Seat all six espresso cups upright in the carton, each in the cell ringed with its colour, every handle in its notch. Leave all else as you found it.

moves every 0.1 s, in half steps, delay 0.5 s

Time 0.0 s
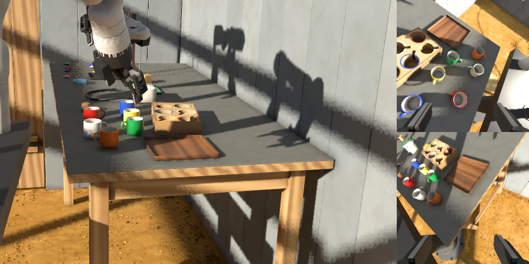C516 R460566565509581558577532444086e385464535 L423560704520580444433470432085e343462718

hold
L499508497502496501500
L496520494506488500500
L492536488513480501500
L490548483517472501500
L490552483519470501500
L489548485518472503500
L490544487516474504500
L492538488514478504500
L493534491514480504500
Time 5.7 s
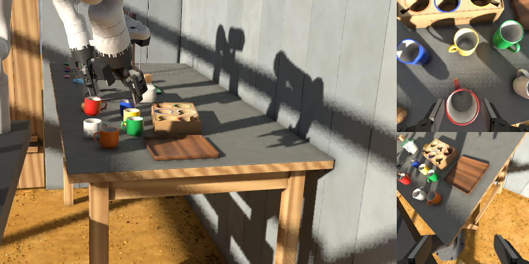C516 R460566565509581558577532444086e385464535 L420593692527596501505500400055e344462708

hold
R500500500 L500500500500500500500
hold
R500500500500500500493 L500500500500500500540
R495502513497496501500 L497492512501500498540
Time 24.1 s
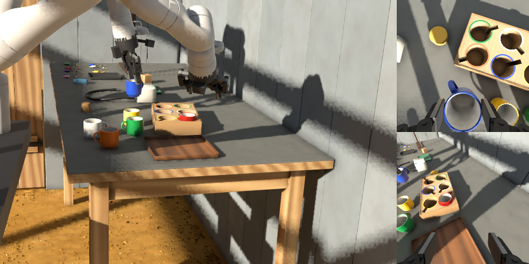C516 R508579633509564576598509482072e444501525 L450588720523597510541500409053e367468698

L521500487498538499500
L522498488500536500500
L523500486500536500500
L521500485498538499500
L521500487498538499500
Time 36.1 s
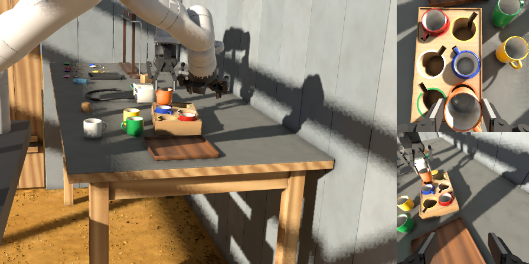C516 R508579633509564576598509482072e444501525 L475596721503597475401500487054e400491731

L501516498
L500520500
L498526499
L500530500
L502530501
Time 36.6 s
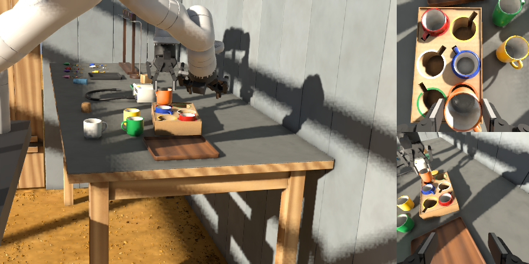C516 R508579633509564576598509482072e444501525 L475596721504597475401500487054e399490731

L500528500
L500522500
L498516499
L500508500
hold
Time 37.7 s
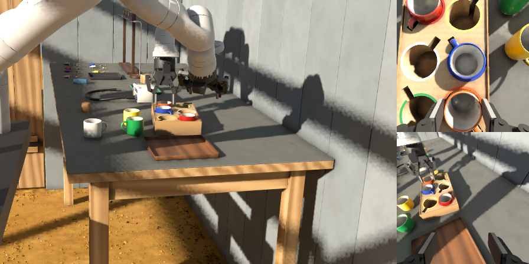C516 R508579633509564576598509482072e444501525 L475607721504597475401500487054e403494733

hold
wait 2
L500492500
L500472500500502500500
L498452490500506500500
L488442462500516500500
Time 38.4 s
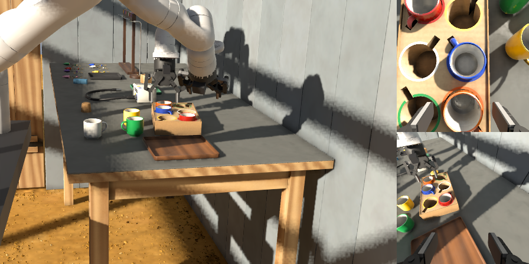C516 R508579633509564576598509482072e444501525 L475608721504597475401500487082e403494733

L476448432500524500500
L470466412500528500500
L466488406499528502500
L465500401499526502500e495486455
L466498399500526500500
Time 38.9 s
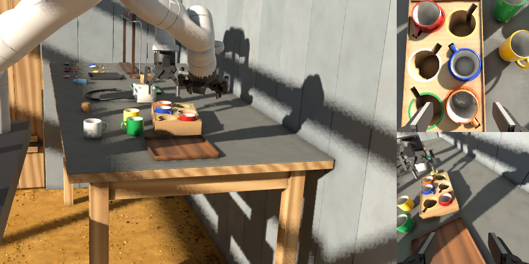C516 R508579633509564576598509482072e444501525 L474601719503597475400500490082e401492732

L466500399500526500500
L466504406500526500500
L469508413500524500500
L475512425499520502500
L480514444499516502500
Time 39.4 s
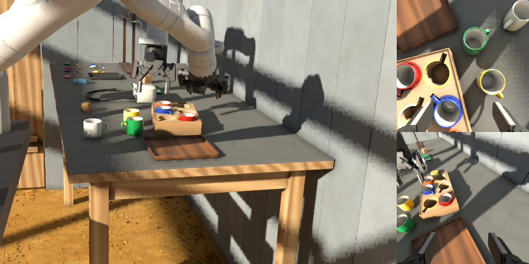C516 R508579633509564576598509482072e444501525 L465594694496597475401500516082e397486722

L486514462500512500500
L492508482
hold
hold
hold
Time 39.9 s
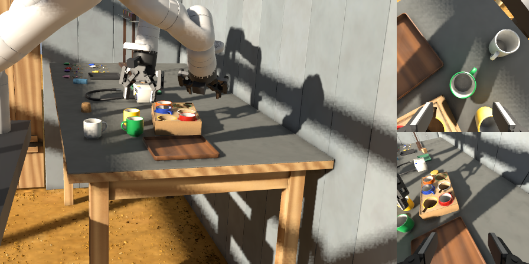C516 R508579633509564576598509482072e444501525 L457596671490597476407500537082e397485712

hold
L500508496500492500500
L499520491500482500500
L498530490499478502500
L498536495498476499500
L499538497
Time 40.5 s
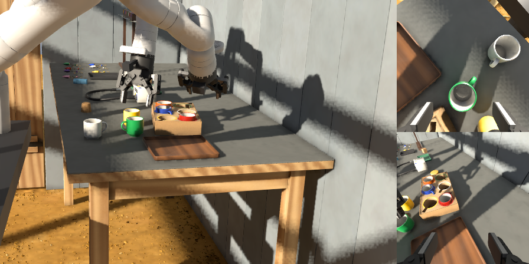C516 R508579633509564576598509482072e444501525 L455598667490597477409500541082e398485710

L499532497500496500500
L500518500
hold
hold
L500498500500500500460
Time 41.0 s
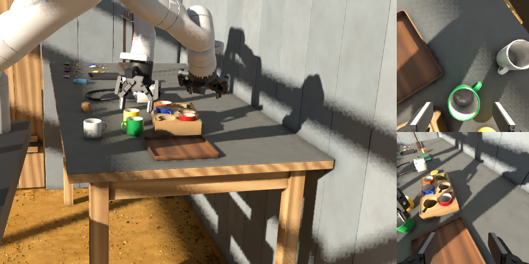C516 R508579633509564576598509482072e444501525 L455604666493597475403500526082e398486709

L500500500500500500460
L500500500500500500460
hold
hold
L500500500500500500464
hold
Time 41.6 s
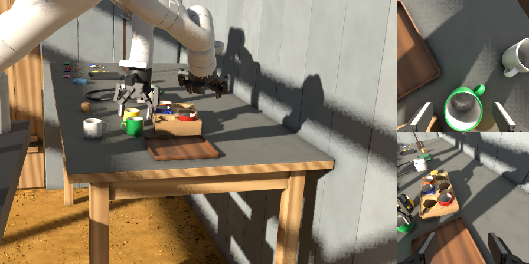C516 R508579633509564576598509482072e444501525 L455608666493597475403500524082e400487709

hold
L500496500
L500478500
L502456501500498500500
L504440500501488498500
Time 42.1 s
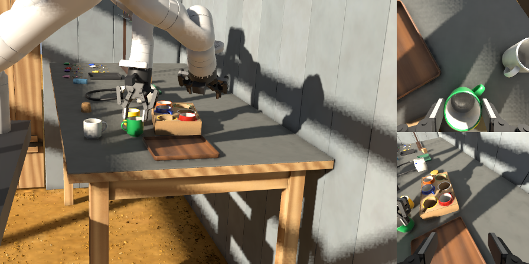C516 R508579633509564576598509482072e444501525 L455608666493597475403500524054e399487709

L503438503500476500500
L506440511500468500500
L513452525500466500500
L522466535499466502500
L527478544500464500500
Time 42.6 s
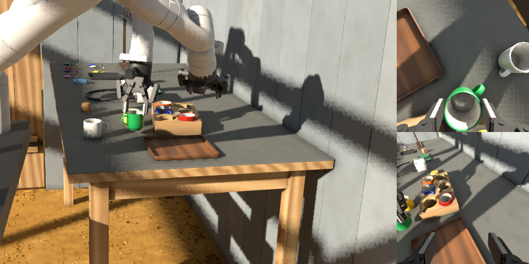C516 R508579633509564576598509482072e444501525 L455602666494597475402500522053e397485709

L529490549500464500500
L529496549500464500500
L531500552500464500500
L529500549501466498500
L529500549501466498500e499500497
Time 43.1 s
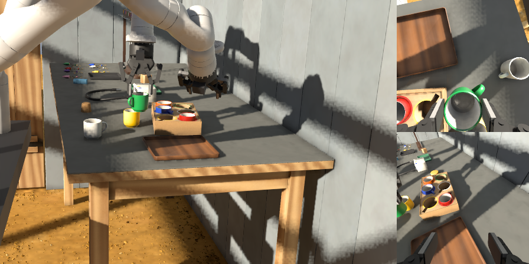C516 R508579633509564576598509482072e444501525 L459589672502597474400500491053e389479709

L528498548500464500500
L529498549500464500500
L529500551501464498500
L529502551501464498500
L529500551500466500500
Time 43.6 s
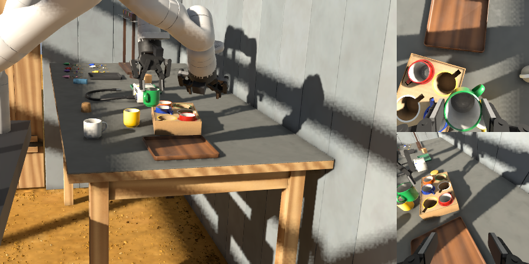C516 R508579633509564576598509482072e444501525 L467588685511597476409500458053e388478711

L529500549500466500500
L529500551500464500500
L529498549501464498500
L529498551501464498500
L529500549500464500500
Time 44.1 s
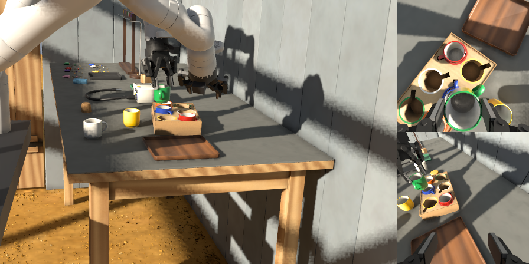C516 R508579633509564576598509482072e444501525 L476588699518596481429500429053e389479712

L529502551502464501500
L528504548502466501500
L528508546501466498500
L524518540501468498500
L517526531500472500500
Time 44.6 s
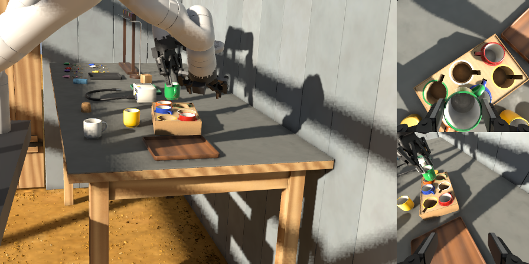C516 R508579633509564576598509482072e444501525 L484588713524596488458500409053e392481712

L510528517500480500500
L503526508501488498500
L499516502501494498500
hold
hold
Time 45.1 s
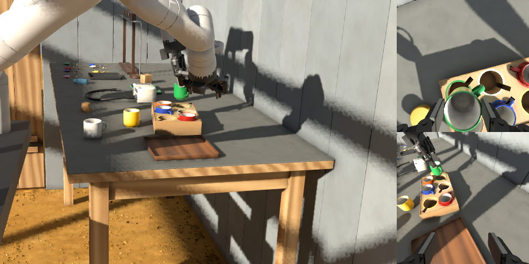C516 R508579633509564576598509482072e444501525 L491591726526597497489499401053e398486711

hold
L500506500499500502500
L500512500
L500520500
L500522500
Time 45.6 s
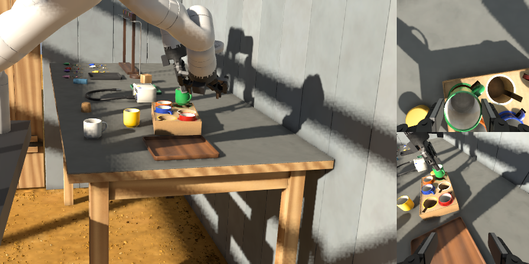C516 R508579633509564576598509482072e444501525 L492596727527596499497500400053e401488710

L498528499
L498530499
L500528500
L500526500
L500522500
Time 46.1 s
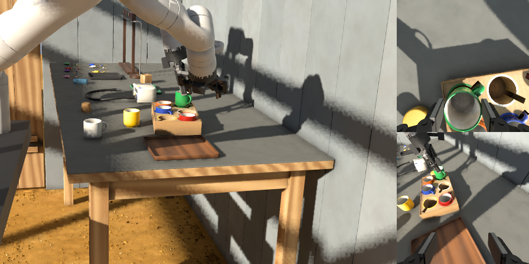C516 R508579633509564576598509482072e444501525 L492598727526597499497499400053e402489710

L500514500
L500506500
hold
hold
L500504500500500500529
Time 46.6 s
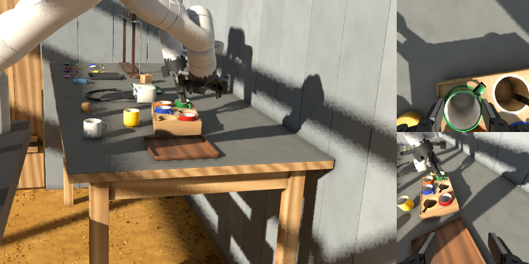C516 R508579633509564576598509482072e444501525 L492606727526597499497499400053e404491711

hold
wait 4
L500498500500500500500
hold
L500488500
L500470500500504500500
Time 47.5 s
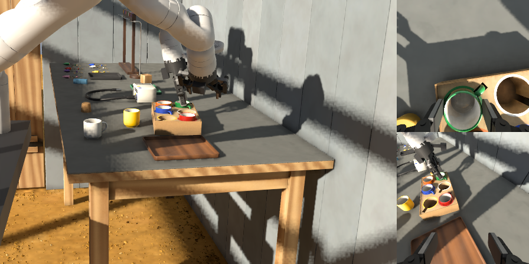C516 R508579633509564576598509482072e444501525 L492608727526597499497499400061e405492711

L495454496500514500500e483484499
L488452488500526500500
L477460477500534500500
L467470471500536500500
L459482468499536502500
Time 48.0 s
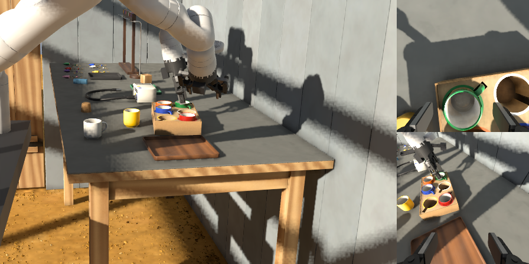C516 R508579633509564576598509482072e444501525 L492606727526597499497499400083e405492711

L458488465500536500500
L457494463500538500500
L455498462500538500500
L454500464499536502500
L455500462499536502500
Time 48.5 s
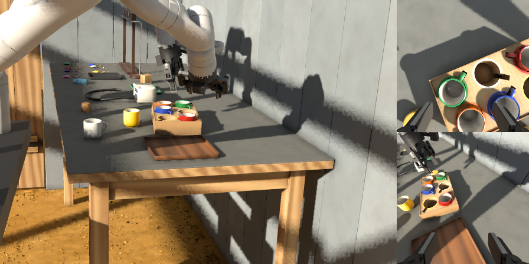C516 R508579633509564576598509482072e444501525 L486595722525597492469500405083e397485713

L456502465500536500500
L454500464500536500500
L455500462499536502500
L456500465499536502500
L456506466499536502500
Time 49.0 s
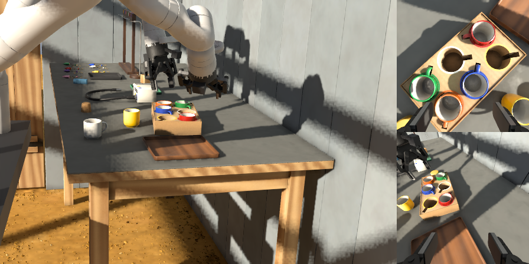C516 R508579633509564576598509482072e444501525 L473594712520597484437500422083e389480716

L455506462498538499500
L459508463500536500500
L462510471499532502500
L470512474499526502500
L477512482500518500500
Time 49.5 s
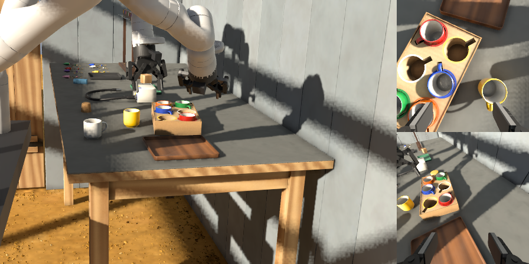C516 R508579633509564576598509482072e444501525 L461595702513597478414500448083e384476718

L486508486500512500500
L493502495
hold
hold
hold
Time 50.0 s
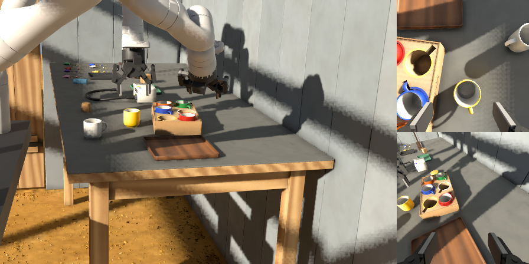C516 R508579633509564576598509482072e444501525 L451597694506597475403500476083e381475719

L502512494500504500500
L504524491500510500500
L502536490499512502500
L502538494498510499500
L499536497498506499500
L500526500500502500500
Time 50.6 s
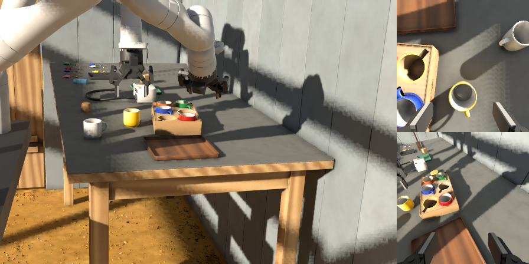C516 R508579633509564576598509482072e444501525 L450598692505597475402500480083e381475719

L500514500
hold
hold
hold
L500498500500500500460
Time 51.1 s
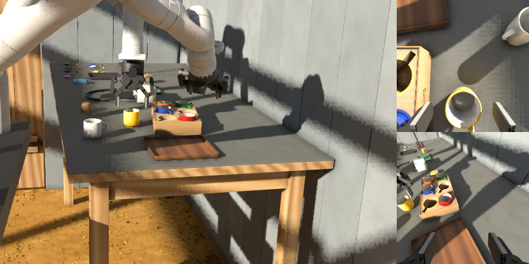C516 R508579633509564576598509482072e444501525 L450607691503596474401500488083e388479720

L500498500500500500460
L500500500500500500460
hold
hold
L500500500500500500468
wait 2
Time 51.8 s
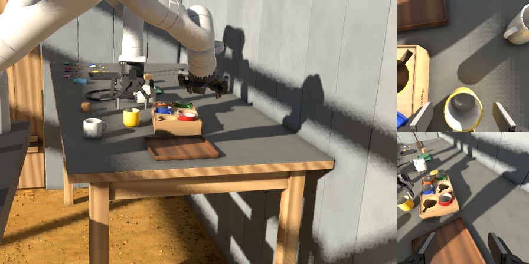C516 R508579633509564576598509482072e444501525 L450608691503597474401500488083e389480720

L500488500
L500466500
L502450501501492498500
L502454501500480500500
L501464498499470502500
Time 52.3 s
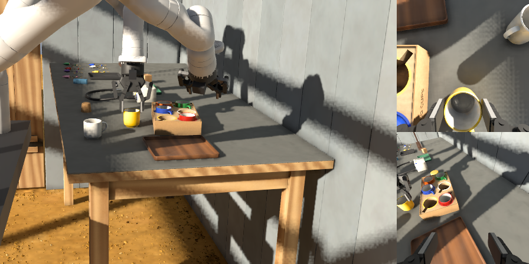C516 R508579633509564576598509482072e444501525 L450608691503597474401500488054e389480720

L503470499500466500500
L504472500501464498500
L507474499500462500500
L510478498500462500500e479488472
L516480498500462500500
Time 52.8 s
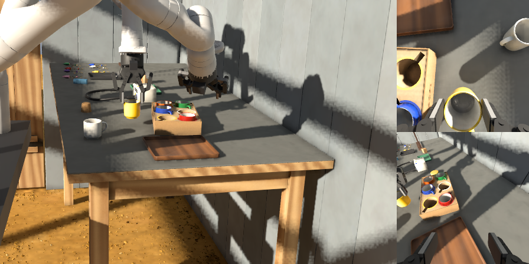C516 R508579633509564576598509482072e444501525 L450600691505597474402500481054e383476719

L519482497500464500500
L521484496501464498500
L522488494503462499500
L524492495502462501500
L524492495500462500500
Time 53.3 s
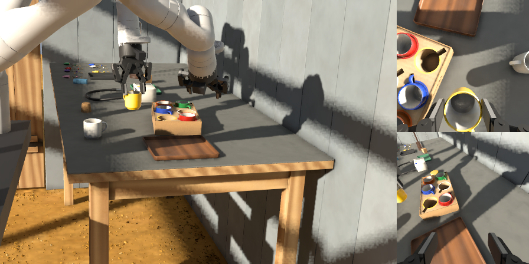C516 R508579633509564576598509482072e444501525 L452592690513596477415500448054e376471713

L523496497500462500500
L524498495501464498500
L526500496500464500500
L526500494500462500500
L526498494503462499500
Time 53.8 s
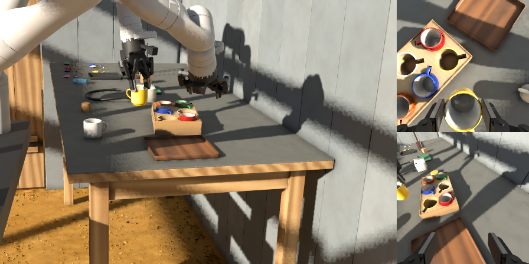C516 R508579633509564576598509482072e444501525 L458588689520597484439500421054e374471706

L522500494503464499500
L524500495500462500500
L526500496500462500500
L526500496500464500500
L524502495502464501500
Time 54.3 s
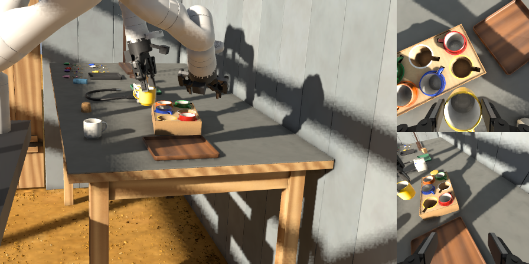C516 R508579633509564576598509482072e444501525 L464588688524597491468499405054e376472699

L524502495502462501500
L523506492501462498500
L523506497501462498500
L523510497500462500500
L520514493500464500500
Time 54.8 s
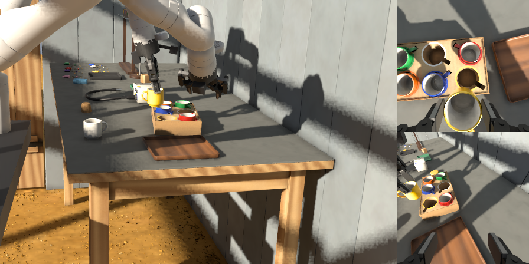C516 R508579633509564576598509482072e444501525 L471588686526597501507499400054e380476690

L515516495500466500500
L512516498500468500500e520530463
L508518501502474501500e518526468
L503520497500482500500
L500516500500490500500
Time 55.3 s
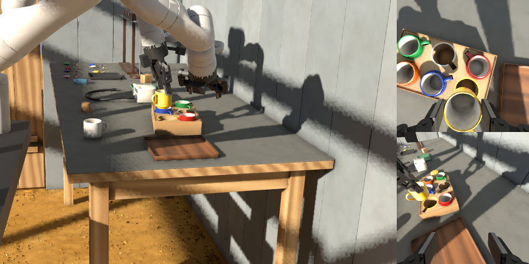C516 R508579633509564576598509482072e444501525 L478590685524597511543499410054e386482679

hold
hold
hold
L500504500
L500510500
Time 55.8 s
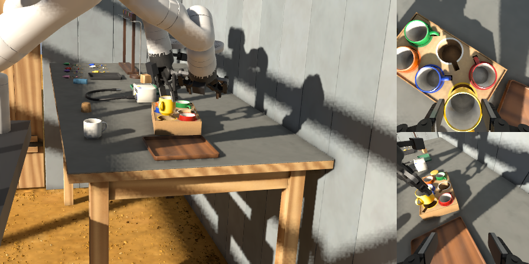C516 R508579633509564576598509482072e444501525 L480595684520597517566500425054e391489671

L500520500
L500524500
L500528500
L500528500
L500528500
L500526500
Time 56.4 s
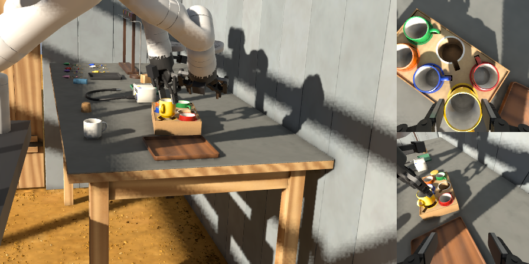C516 R508579633509564576598509482072e444501525 L481596684520597517567500426054e392490671

L500522500
L500514500
L500504500
hold
hold
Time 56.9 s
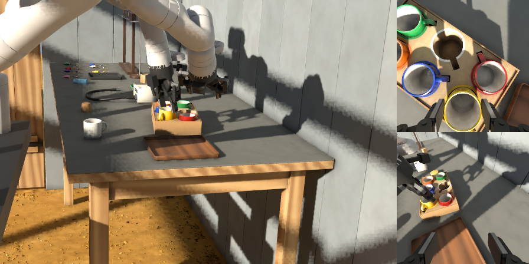C516 R508579633509564576598509482072e444501525 L481604684519597517567500426054e394492670

L500504500500498500513
hold
hold
hold
hold
L500502500
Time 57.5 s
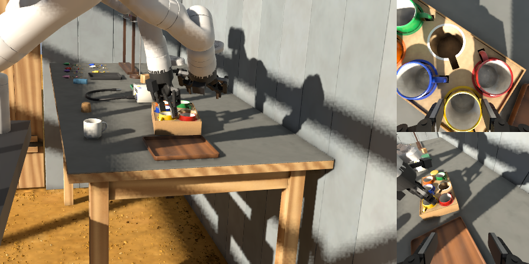C516 R508579633509564576598509482072e444501525 L481607684520597517567499426054e395493669

hold
hold
L500488500
L500468500
L486448492
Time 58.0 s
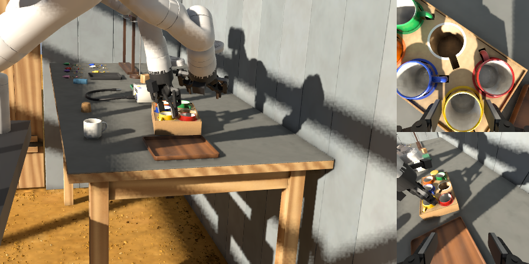C516 R508579633509564576598509482072e444501525 L480608684519597517567500426066e396494669

L460440477
L437452463
L424472458
L413492453502498501500
L413498449
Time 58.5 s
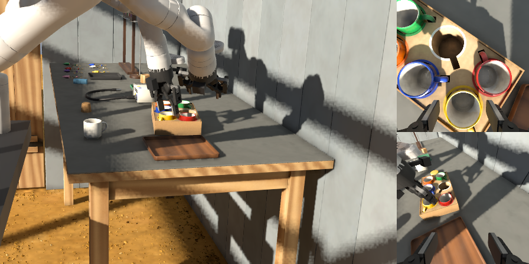C516 R508579633509564576598509482072e444501525 L481605684520597517567499426067e394492670

L414500451501498503500
L413500453
L412502451500498500500
L412502451500498500500e434484486
L418506453
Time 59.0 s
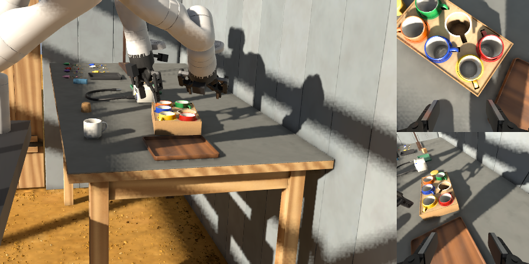C516 R508579633509564577598509482072e444501525 L463594675520596517568499426067e377481667

L424510458
L438514466
L456514475501498503500
L474512485
hold
